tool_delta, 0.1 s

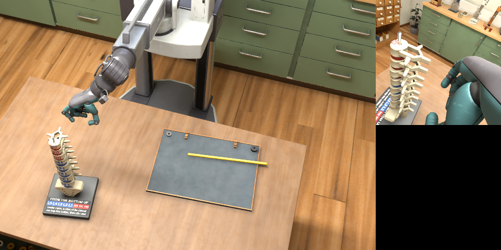R -320 1298 964, -6 94 -34, -99 -1 14, 25, tips 16 17 107, 17 76 105, 6 37 87, -9 31 78, -18 32 70. Base. Camera 1615, 2 80 60, 100 -3 0

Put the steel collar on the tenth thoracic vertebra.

R459465521499497502495t500504498i500496500m500500500r500500499l501500500 B500500500
